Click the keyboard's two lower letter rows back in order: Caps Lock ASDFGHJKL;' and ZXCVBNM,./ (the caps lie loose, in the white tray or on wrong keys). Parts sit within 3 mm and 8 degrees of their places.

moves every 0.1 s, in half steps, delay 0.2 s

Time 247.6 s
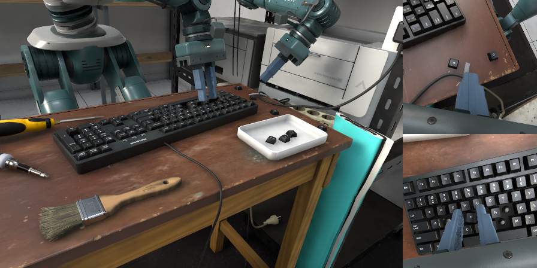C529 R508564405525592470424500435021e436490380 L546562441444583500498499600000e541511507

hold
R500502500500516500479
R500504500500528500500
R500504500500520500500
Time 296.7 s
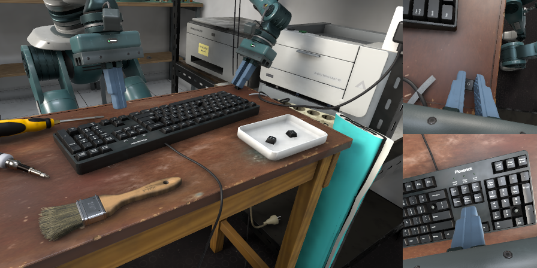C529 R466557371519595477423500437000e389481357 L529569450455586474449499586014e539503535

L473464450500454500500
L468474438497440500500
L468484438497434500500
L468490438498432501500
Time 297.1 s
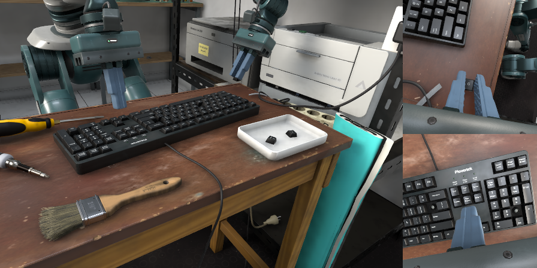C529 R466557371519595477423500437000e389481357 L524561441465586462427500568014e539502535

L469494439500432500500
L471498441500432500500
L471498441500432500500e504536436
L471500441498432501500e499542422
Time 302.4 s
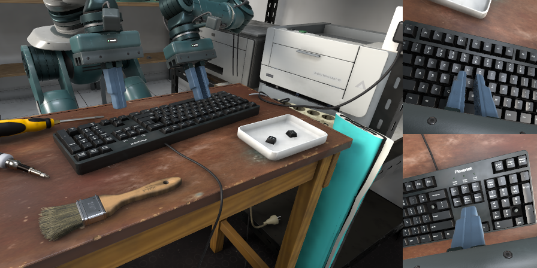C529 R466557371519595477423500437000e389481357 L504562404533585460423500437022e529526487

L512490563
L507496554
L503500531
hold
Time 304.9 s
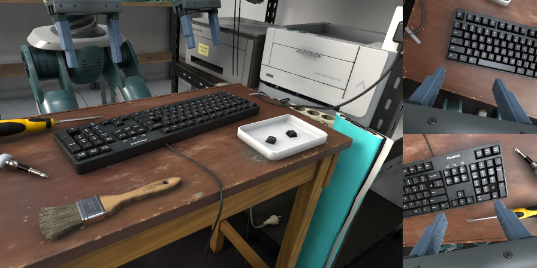C529 R456539375513598483423500437070e379472358 L504540428524593472423500436070e541506497

hold
hold
hold
hold
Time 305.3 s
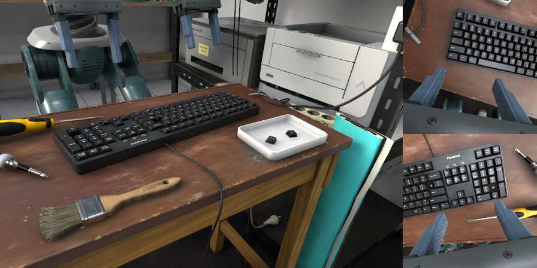C529 R456539375513598483423500437070e379472358 L504540428524593471423500436070e541506497

done
